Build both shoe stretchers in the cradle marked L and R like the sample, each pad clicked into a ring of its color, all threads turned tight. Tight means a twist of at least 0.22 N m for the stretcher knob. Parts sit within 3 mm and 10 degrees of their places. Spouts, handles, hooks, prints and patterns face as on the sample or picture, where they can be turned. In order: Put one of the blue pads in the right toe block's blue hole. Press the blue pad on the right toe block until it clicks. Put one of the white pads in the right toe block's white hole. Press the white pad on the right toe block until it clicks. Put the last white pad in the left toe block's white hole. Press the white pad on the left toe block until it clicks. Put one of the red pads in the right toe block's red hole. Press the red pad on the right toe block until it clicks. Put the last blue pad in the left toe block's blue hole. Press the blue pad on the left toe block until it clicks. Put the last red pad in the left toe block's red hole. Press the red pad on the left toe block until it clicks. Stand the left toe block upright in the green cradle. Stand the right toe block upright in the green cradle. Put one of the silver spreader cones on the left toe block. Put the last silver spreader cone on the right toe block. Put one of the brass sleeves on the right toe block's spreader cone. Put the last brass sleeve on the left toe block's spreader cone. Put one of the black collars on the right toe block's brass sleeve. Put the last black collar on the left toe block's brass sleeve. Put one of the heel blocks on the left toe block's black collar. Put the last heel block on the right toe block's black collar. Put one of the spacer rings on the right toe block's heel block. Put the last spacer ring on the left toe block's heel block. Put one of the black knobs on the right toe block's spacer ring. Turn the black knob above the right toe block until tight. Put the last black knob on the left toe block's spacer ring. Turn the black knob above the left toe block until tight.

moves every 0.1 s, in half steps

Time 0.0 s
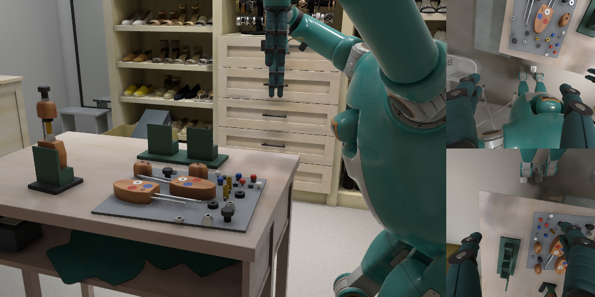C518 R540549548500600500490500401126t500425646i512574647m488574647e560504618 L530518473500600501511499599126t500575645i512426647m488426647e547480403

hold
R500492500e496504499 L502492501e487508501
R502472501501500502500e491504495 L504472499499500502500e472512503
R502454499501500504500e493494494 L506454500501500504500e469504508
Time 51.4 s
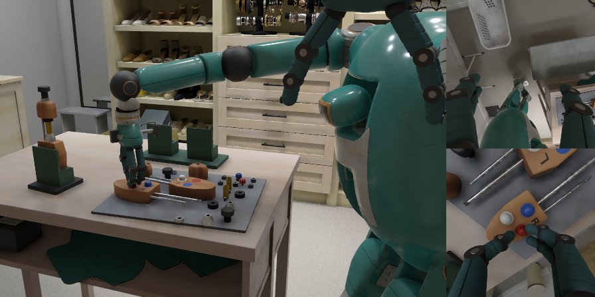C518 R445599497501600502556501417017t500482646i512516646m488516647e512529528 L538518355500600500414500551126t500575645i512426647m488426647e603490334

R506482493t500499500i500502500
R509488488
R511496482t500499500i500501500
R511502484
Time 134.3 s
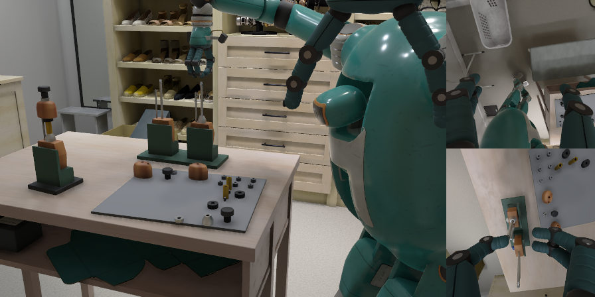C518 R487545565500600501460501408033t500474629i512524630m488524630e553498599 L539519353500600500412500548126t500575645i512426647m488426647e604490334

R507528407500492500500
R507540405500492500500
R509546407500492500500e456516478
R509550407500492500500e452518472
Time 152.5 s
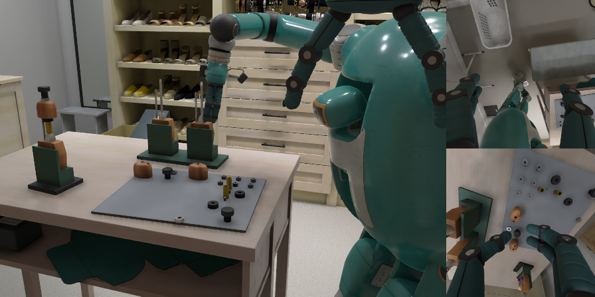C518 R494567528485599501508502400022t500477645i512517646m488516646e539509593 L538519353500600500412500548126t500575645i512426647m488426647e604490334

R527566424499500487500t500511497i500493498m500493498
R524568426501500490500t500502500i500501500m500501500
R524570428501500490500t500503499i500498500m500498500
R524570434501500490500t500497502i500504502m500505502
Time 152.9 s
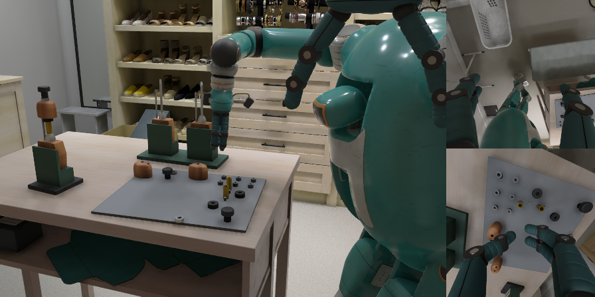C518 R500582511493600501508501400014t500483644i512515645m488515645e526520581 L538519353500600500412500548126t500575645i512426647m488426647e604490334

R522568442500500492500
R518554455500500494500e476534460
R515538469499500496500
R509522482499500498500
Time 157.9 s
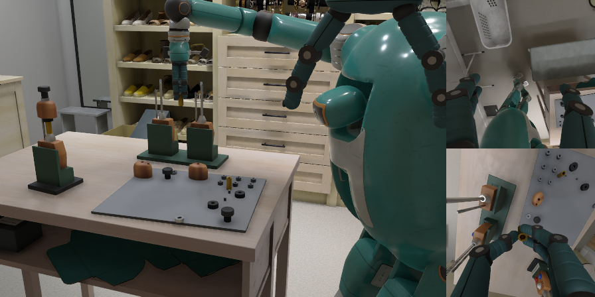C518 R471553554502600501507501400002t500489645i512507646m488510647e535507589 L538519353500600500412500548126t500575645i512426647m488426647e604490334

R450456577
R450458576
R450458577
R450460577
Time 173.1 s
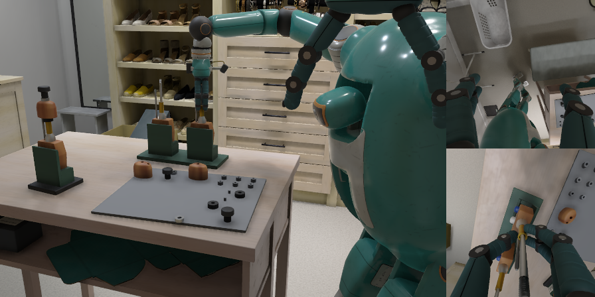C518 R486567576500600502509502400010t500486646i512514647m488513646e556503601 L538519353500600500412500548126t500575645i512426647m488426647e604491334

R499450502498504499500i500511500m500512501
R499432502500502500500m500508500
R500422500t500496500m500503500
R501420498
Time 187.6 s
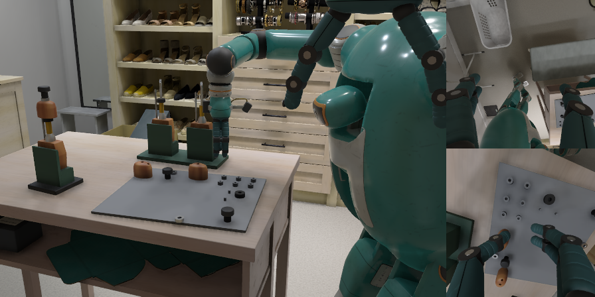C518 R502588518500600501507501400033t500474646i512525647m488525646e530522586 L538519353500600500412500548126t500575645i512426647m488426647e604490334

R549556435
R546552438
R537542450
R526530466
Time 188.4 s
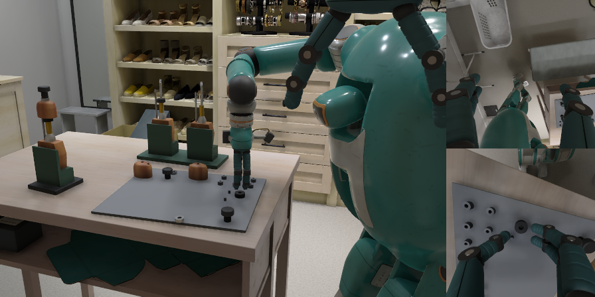C518 R514602502499600501507501400033t500474646i512525647m488525646e522534574 L538519353500600500412500548126t500575645i512426647m488426647e604490334

hold
hold
hold
R500510500
R500520500
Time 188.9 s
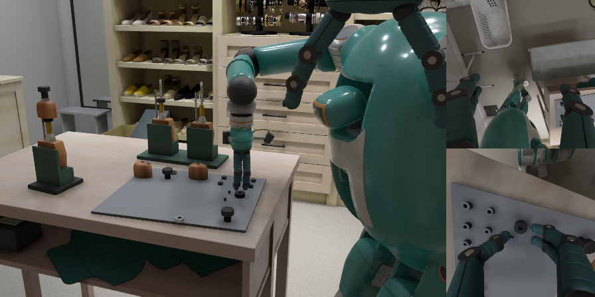C518 R514603501499600501507501400033t500474646i512525647m488525646e522534574 L538519353500600500412500548126t500575645i512426647m488426647e604490334

R502528501
R500528500
R500524500
R500516500
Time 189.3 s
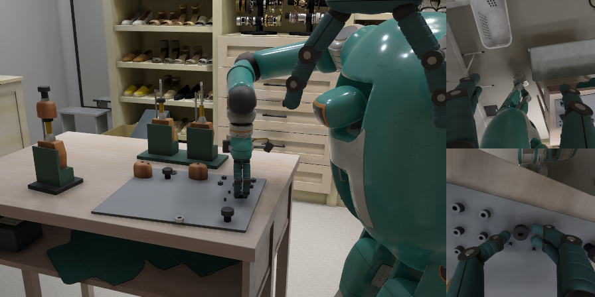C518 R514608501500600501508501400033t500474646i512525647m488525646e522538574 L538519353500600500412500548126t500575645i512426647m488426647e604490334

R500508500
hold
hold
Rt500505500i500495500m500496500
hold
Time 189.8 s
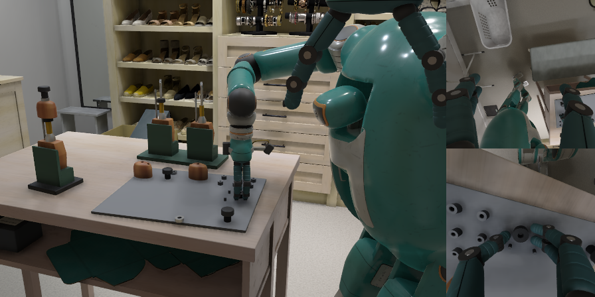C518 R514609501500600501508501400030t500476646i512523647m488523646e523538574 L538519353500600500412500548126t500575645i512426647m488426647e604490334

Rt500505500m500496500
Rt500505500i500495500m500496500
Rt500505500i500495500m500496500
Rt500505500i500495500m500496500
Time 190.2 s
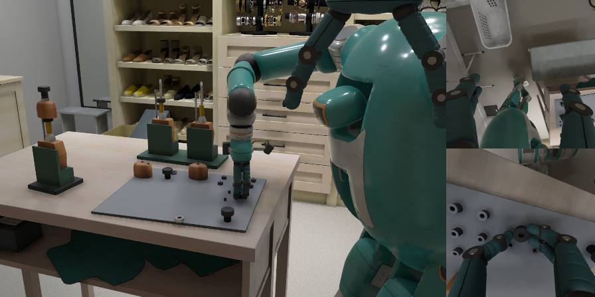C518 R514609502499600501508501400020t500480646i512518647m488518646e522538574 L538519353500600500412500548126t500575645i512426647m488426647e604490334

Rt500506500i500495500m500496500
Rt500501500i500500499m500496500
Rt500502499i500499499m500499500
Rt500507497i500495498m500497498
Rt500512495i500491497m500493497
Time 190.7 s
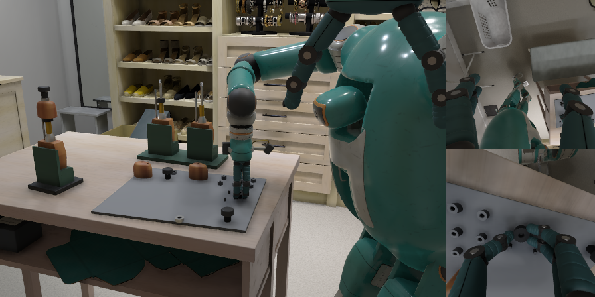C518 R514609502499600501508501400018t500481646i512517646m488517647e522538574 L538519353500600500412500548126t500575645i512426647m488426647e604490334

Rt500515495i500489497m500491497
Rt500513495m500491497
hold
hold
R502490501501500498500
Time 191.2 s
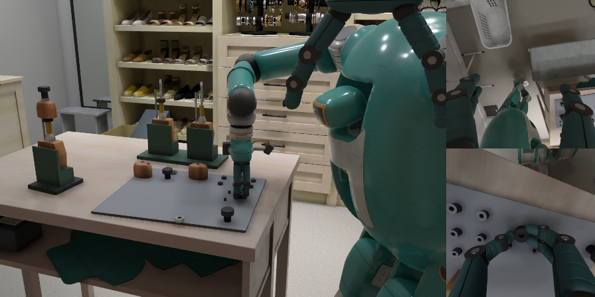C518 R514609501499600501508501400016t500483645i512516646m488516646e523538574 L538519353500600500412500548126t500575645i512426647m488426647e604490334

R499476502
R489452509
R478432519
R462424531
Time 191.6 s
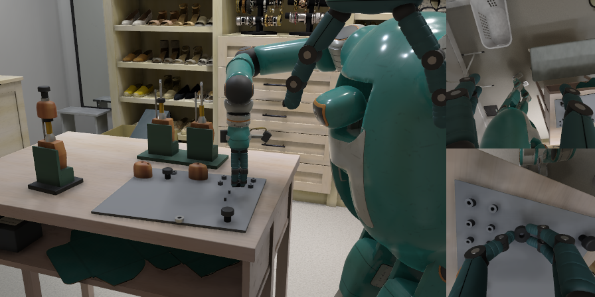C518 R512599504500600501507501400016t500483645i512516647m488516646e523532576 L538519353500600500412500548126t500575645i512426647m488426647e604490334

R453426541
R451428551
R449430559
R450432563
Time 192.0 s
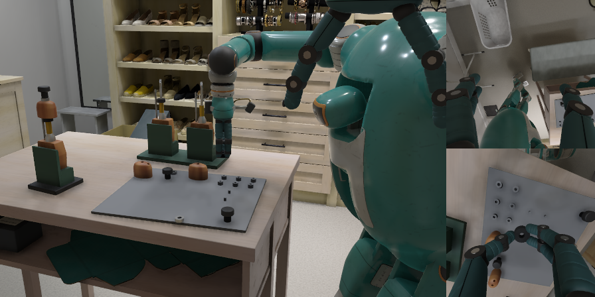C518 R501583515500600501507501400016t500483645i512516647m488516646e528520583 L538519353500600500412500548126t500575645i512426647m488426647e604490334

R450434567
R454436570
R457438573500500500500
R460440576e533462524
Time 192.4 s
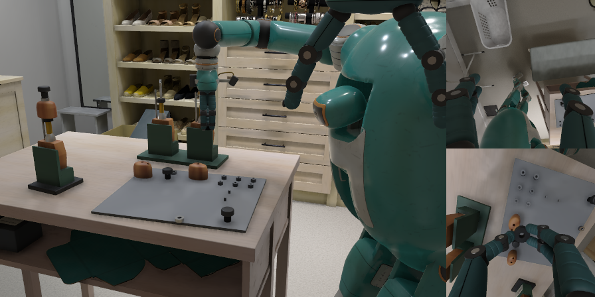C518 R492570528501600501507501400016t500483645i512516647m488516646e535512590 L538519353500600500412500548126t500575645i512426647m488426647e604490334

R464440579e530464519
R468440580e532470519
R473444584i500489496m500490497
R477446585
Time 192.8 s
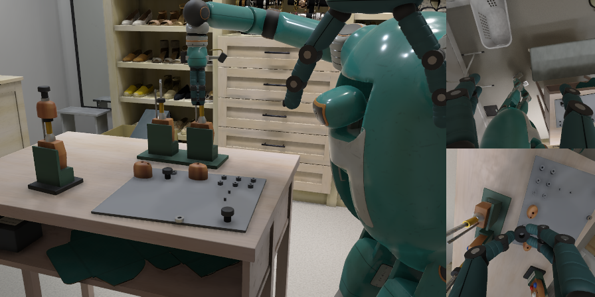C518 R484555549501600501507501400016t500483645i512516647m488516646e542505594 L538519353500600500412500548126t500575645i512426647m488426647e604490334

R481446586
R484450587
R491456585
R496468567
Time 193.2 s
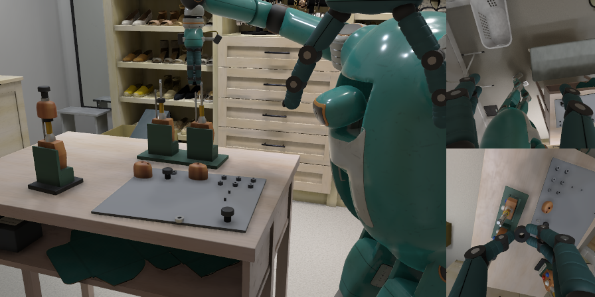C518 R482544568501600501507501400016t500483645i512516647m488516646e547501597 L538519353500600500412500548126t500575645i512426647m488426647e604490334

R499482549
R500496529
R501502513
hold
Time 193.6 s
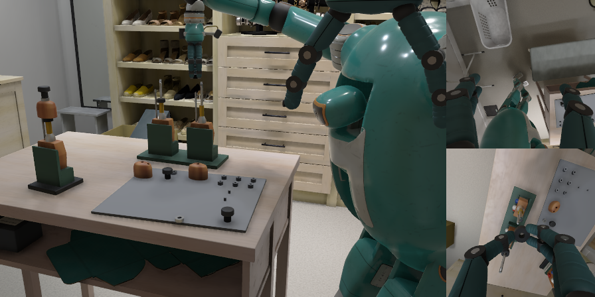C518 R482542575501600501507501400016t500483645i512516647m488516646e550500598 L538519353500600500412500548126t500575645i512426647m488426647e604490334

R500502500
R500502500
hold
hold
R508500500
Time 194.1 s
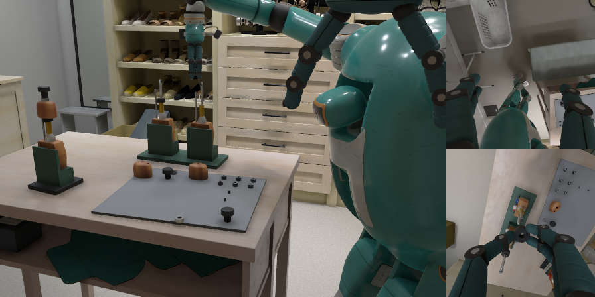C518 R482542575501600501507501400016t500483645i512516647m488516646e550500598 L538519353500600500412500548126t500575645i512426647m488426647e604490334

R518500501
R523504500499500502500
R520510501
R510512501
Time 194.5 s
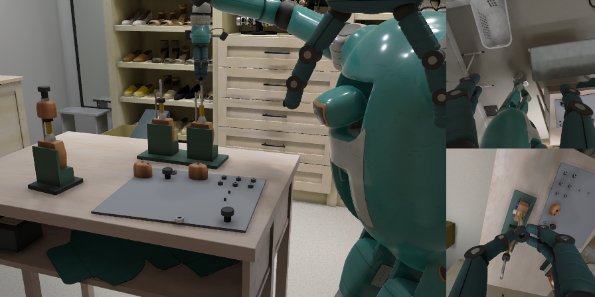C518 R486544576500600501507501400016t500483645i512516647m488516646e554499600 L539519353500600500412500548126t500575645i512426647m488426647e604490334

R502512499
R500512500
R500516500
R500528500
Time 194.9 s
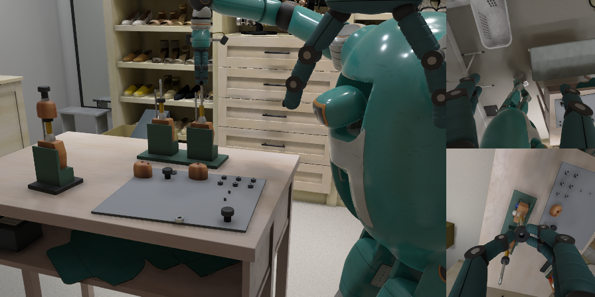C518 R486547575500600501507501400016t500483645i512516647m488516646e555500600 L538519353500600500412500548126t500575645i512426647m488426647e604490334

R500544500
R500552500
R500556500
R500548500
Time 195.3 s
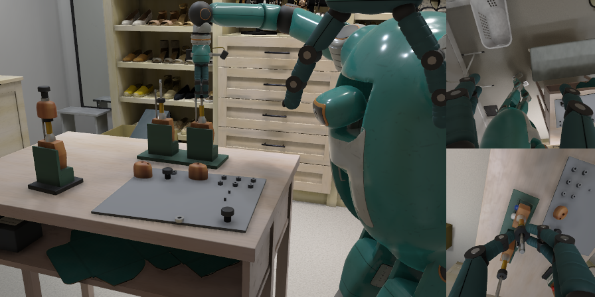C518 R486559576501600501507501400016t500483645i512516647m488516646e556502601 L538519353500600500412500548126t500575645i512426647m488426647e604490334

R500536500
R500524500
R500518500t500511496m500490496
R500510500
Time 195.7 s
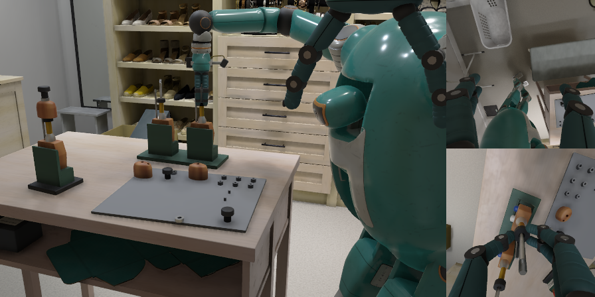C518 R486564576501600501507501400016t500483645i512516646m488516646e556503601 L538519353500600500412500548126t500575645i512426647m488426647e604490334

hold
hold
R500502500500502500500t500506498i500494498m500495498
R500502500500504500500t500501500i500500501m500500501
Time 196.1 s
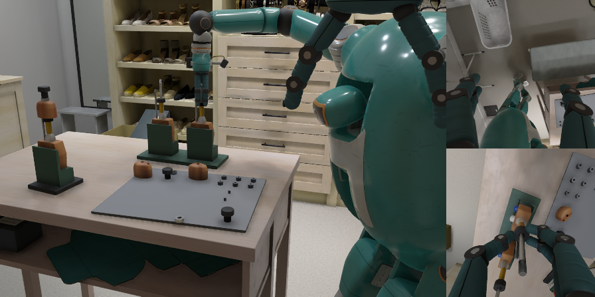C518 R486564576500600501506501400016t500482646i512516646m488516646e556503601 L538519353500600500412500548126t500575645i512426647m488426647e604490334

Rt500499500i500502500m500502500
R500500500t500498500i500503500m500503500
R499490502500498500500t500496500i500504500m500504500
R500476500502496501500t500492500i500509500m500508500
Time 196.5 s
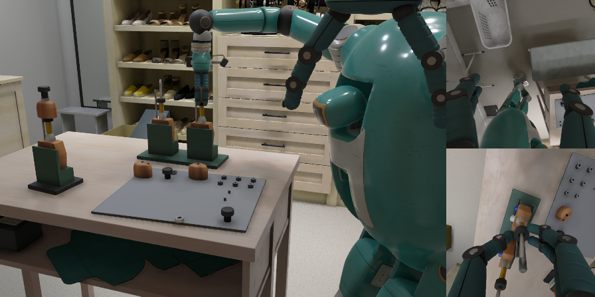C518 R486562576501600501507501400023t500479646i512520647m488520646e556503601 L538519353500600500412500548126t500575645i512426647m488426647e604490334

R500452500t500487500i500514500m500514500
R500436500m500511500e497482495
R498428499i500507500e497480495
R501430498m500503500
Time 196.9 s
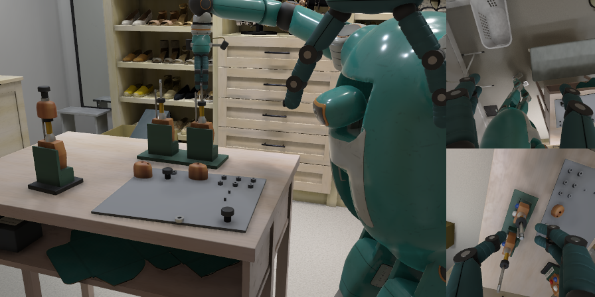C518 R486548576500600502507502400047t500467646i512532647m488531646e556500600 L538519353500600500412500548126t500575645i512426647m488426647e604490334

R511440489501504498500
R525454478500508500500
R534484460500512500500
R539512442498514499500
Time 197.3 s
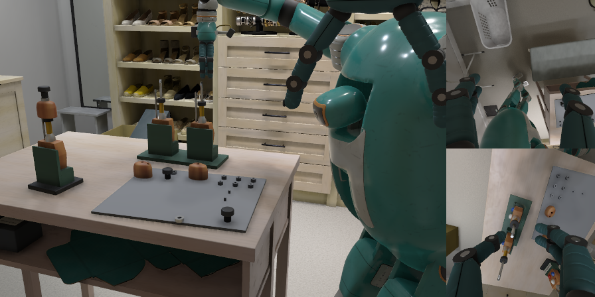C518 R492541568500600502500502400048t500467646i512532647m488532646e557497600 L539519353500600500412500548126t500575645i512426647m488426647e604490334

R529540433498514499500
R517562432500514500500
R503576437501516498500
R492582440499516498500
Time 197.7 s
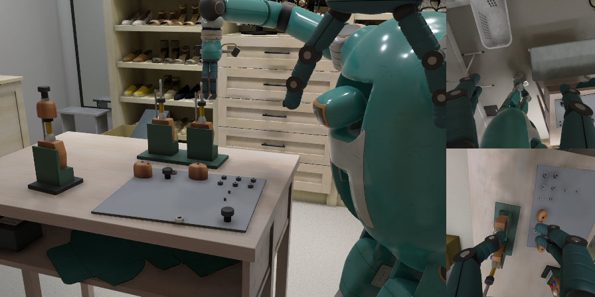C518 R494555554501600502489502401048t500467646i512532647m488532646e553500599 L538519353500600500412500548126t500575645i512426647m488426647e604490334

R484584444498516499500
R479586449499516502500
R476588452499516502500e452538477
R475588456500516500500
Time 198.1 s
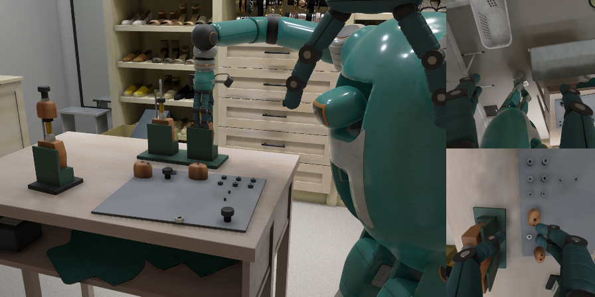C518 R489575543500600502476502403048t500467646i512532647m488532646e543509595 L538519353500600500412500548126t500575645i512426647m488426647e604490334

R474584458500516500500
R479582463499516502500
R485566471499512502500
R492544477498508501500
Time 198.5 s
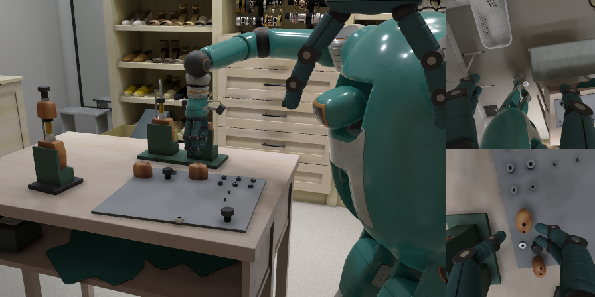C518 R485591535500600502467502406048t500467646i512532647m488532646e534519590 L538519353500600500412500548126t500575645i512426647m488426647e604490334

R497526487
R499512496500502500500
R501504498
R500502500
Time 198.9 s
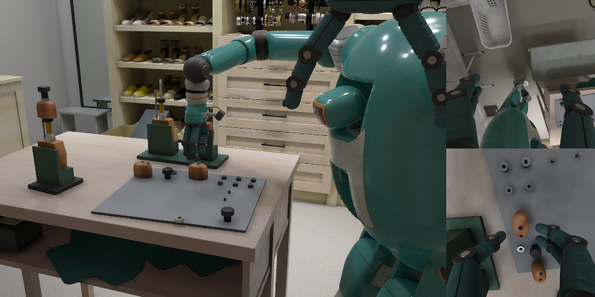C518 R485594534500600501465502406048t500467646i512532647m488532646e533522588 L538519353500600500412500548126t500575645i512426647m488426647e604490334

hold
R500500500
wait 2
R500510500
R500520500
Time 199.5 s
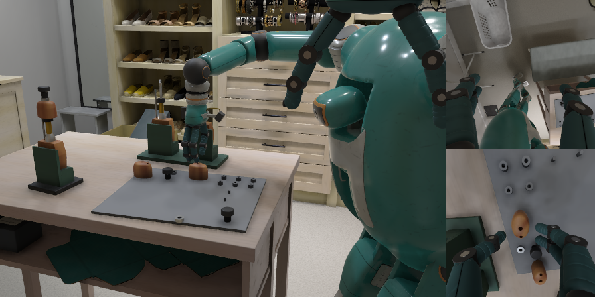C518 R485595534500600501465501406048t500467646i512532647m488532646e533522588 L538519353500600500412500548126t500575645i512426647m488426647e604490334

R502534501
R500542500
R500540500
R500534500
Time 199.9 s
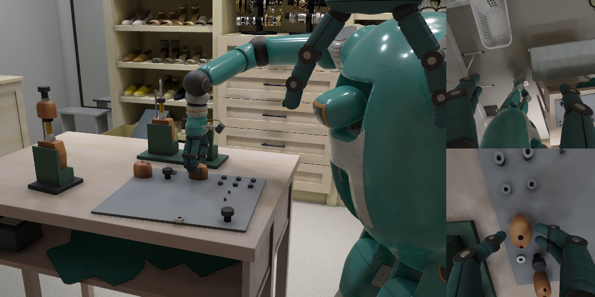C518 R485604534500600502465502406048t500467646i512532647m488532646e532526588 L538519353500600500412500548126t500575645i512426647m488426647e604490334

R500524500
R500516500
hold
hold
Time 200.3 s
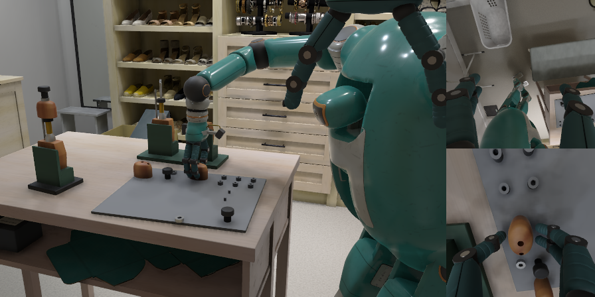C518 R485607534500600502465502406048t500467646i512532647m488532646e532528587 L538519353500600500412500548126t500575645i512426647m488426647e604490334

hold
R500500500t500506500i500495500m500495500
hold
Rt500506500i500495500
Rt500506500i500495500m500495500
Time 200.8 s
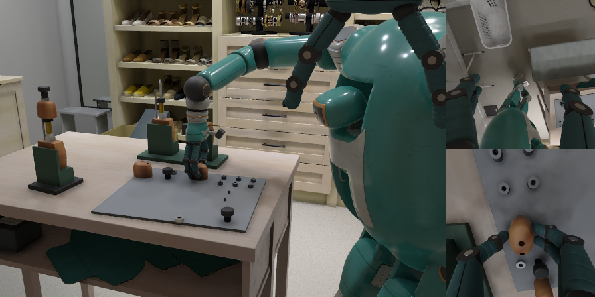C518 R485607534500600502465502406038t500473646i512527647m488528646e532528587 L538519353500600500412500548126t500575645i512426647m488426647e604490334

Rt500506500i500495500m500495500
Rt500501499i500499499m500500501
Rt500507498i500495499m500496499
Rt500513495i500490497m500491497
Rt500518494i500487496m500487496
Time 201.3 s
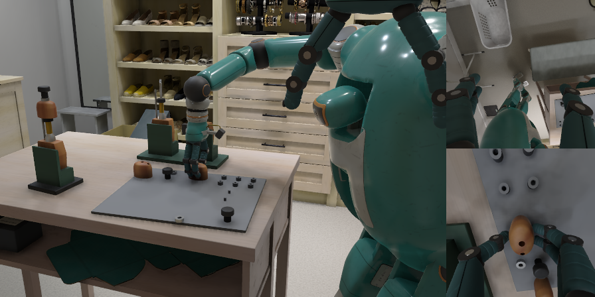C518 R485606534500600502465502406035t500474646i512526647m488527647e532528587 L538519353500600500412500548126t500575645i512426647m488426647e604490334

Ri500487496
Ri500486496
Rm500487497
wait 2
R500488500
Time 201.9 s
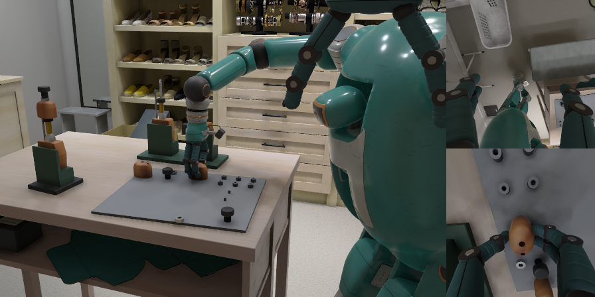C518 R485606534500600502465502406033t500475645i512526646m488526647e532528587 L538519353500600500412500548126t500575645i512426647m488426647e604490334

R498474499
R490452506
R484434514
R472420526e505456505
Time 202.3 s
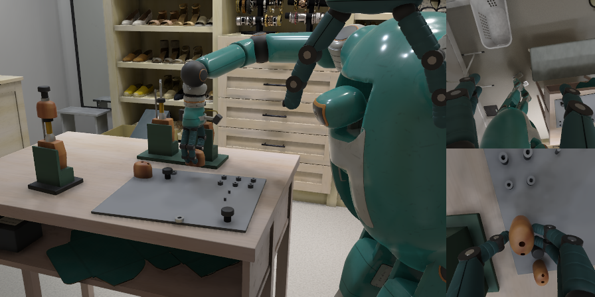C518 R483594536500600501465501406033t500475645i512526646m488526647e533523588 L538519353500600500412500548126t500575645i512426647m488426647e604490334

R465416536
R465414544
R468416549
R473414555
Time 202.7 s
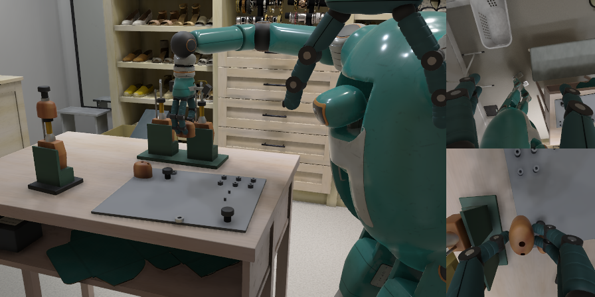C518 R475575546500600501465501406033t500475645i512526646m488526647e534515590 L538519353500600500412500548126t500575645i512426647m488426647e604490334

R478416558
R484416560
R491416562
R499418566
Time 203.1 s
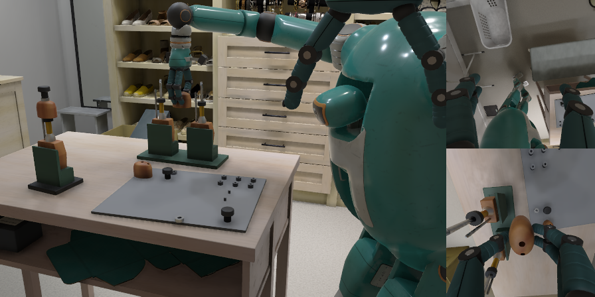C518 R473557560501600501465501406033t500475645i512526646m488526647e538508592 L538519353500600500412500548126t500575645i512426647m488426647e604490334

R507422566
R515428566
R520436562
R522454549
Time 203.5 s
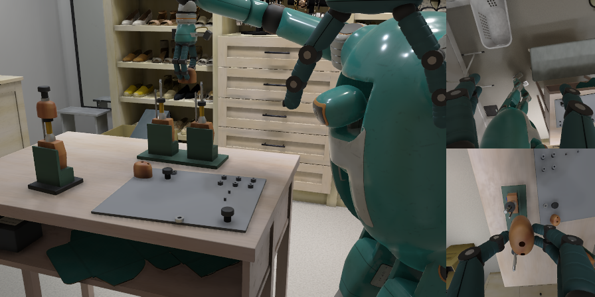C518 R476541574501600501465501406033t500475645i512526646m488526647e544502595 L538519353500600500412500548126t500575645i512426647m488426647e604490334

R517472536
R511488522
R506498510
hold
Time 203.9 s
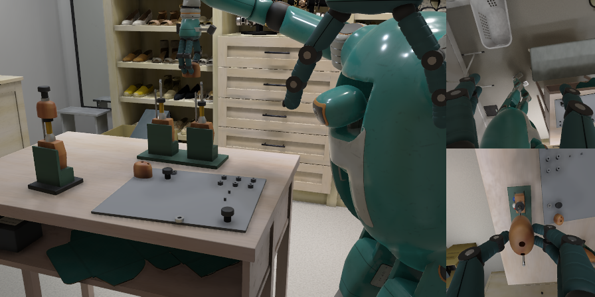C518 R479539578501600501465501406033t500475645i512526646m488526647e547500596 L538519353500600500412500548126t500575645i512426647m488426647e604490334

R500502500
hold
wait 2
R509502496
R521502493
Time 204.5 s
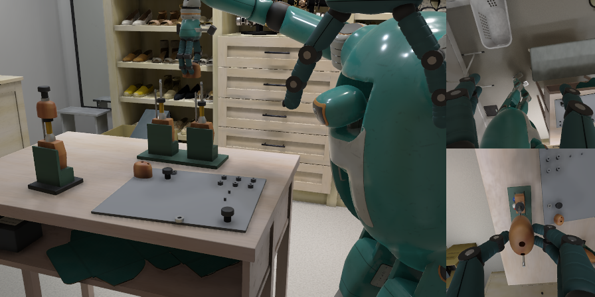C518 R479539578501600501465502406033t500475645i512526646m488526647e548500597 L538519353500600500412500548126t500575645i512426647m488426647e604490334

R525502492
R527504493
R525508492500500500500
R521510493
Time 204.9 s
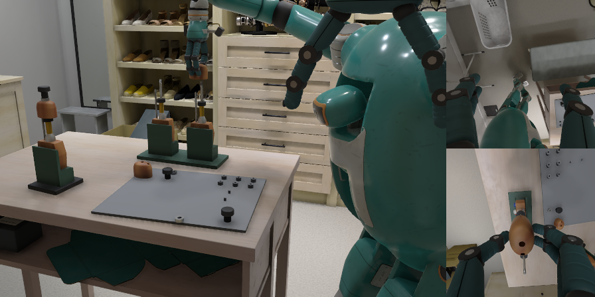C518 R485540576501600502465502406033t500475645i512526646m488526647e553499599 L538519353500600500412500548126t500575645i512426647m488426647e604490334

R514512495
R504512499
R500514500
R500518500
